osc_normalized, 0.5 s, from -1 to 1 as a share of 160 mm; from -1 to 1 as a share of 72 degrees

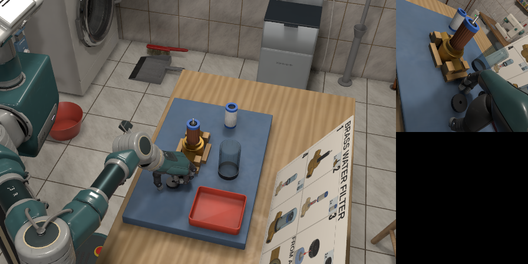R 455 -32 47, 0 0 -100, 81 58 0, 57, tips 15 10 124, 24 82 125, 6 82 125, -10 40 64, -21 39 58. Camera 628 -849 1061, -9 70 -70, 99 15 1

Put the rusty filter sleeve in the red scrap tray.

[0.029, 0.121, 0.533, -0.003, 0.003, -0.090, -0.17, 0.000, 0.000, 0.000, 0.000, 0.000, 0.000, 0.000, 0.000, 0.000, 0.002, -0.001, 0.008, 0.000, 0.000, 0.000]
